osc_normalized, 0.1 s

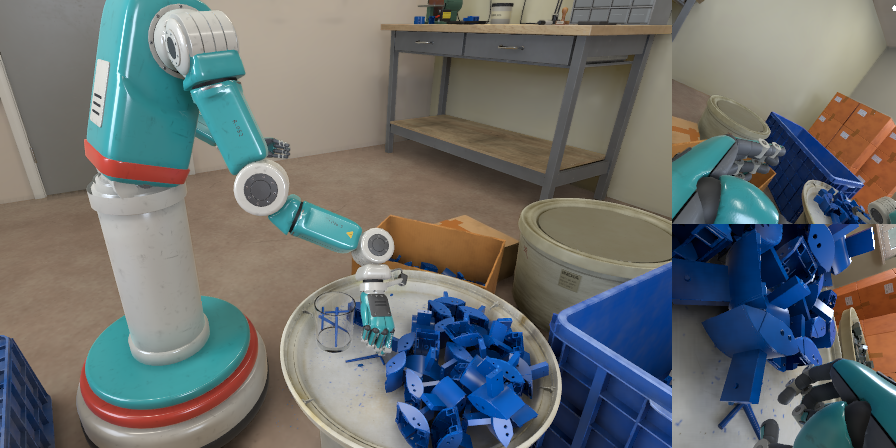R 213 -409 316, -22 9 -97, -34 -94 -1, 7, tips 11 19 73, 12 43 73, 4 28 49, -6 26 43, -14 26 39. L 337 94 516, -29 -96 2, -96 29 -2, 63, tips 10 8 81, 14 -69 82, 3 -70 83, -8 -70 80, -19 -69 68. Camera -160 -778 794, 56 70 -44, 78 -62 0

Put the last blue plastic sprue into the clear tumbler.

[-0.002, 0.003, -0.022, 0.020, 0.005, 0.000, 0.79, 0.000, 0.000, 0.000, 0.000, 0.000, 0.000, 0.000, 0.000, 0.000, 0.000, 0.000, 0.000, 0.000, 0.000, 0.000, 0.000, 0.000, 0.000, 0.000, 0.000, 0.000, -1.00, 0.000, 0.000, 0.000, 0.000, 0.000, 0.000, 0.000, 0.000, 0.000, 0.000, 0.000, 0.000, 0.000, 0.000, 0.000]
